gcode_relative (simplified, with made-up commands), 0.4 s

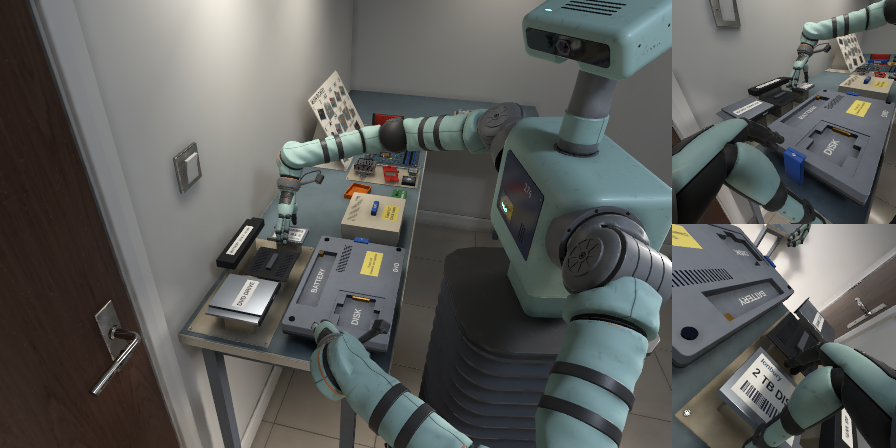R 547 -287 80, 0 0 -100, 21 98 0, 81, tips 13 -10 103, 18 89 104, 3 90 105. L 387 138 136, -43 -49 -76, -75 66 0, 81, tips 13 10 103, 18 -89 104, 3 -89 105. Base. Camera 402 692 777, 1 -83 -56, -100 -3 2

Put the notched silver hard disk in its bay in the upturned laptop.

T1 G91 G1 X0.3 Y0.0 Z-4.2
T1 M100 (thumb) 0.1 2.5 0.5
T1 M100 (index) 0.0 -2.5 0.5
T1 M100 (middle) 0.0 -2.5 0.0
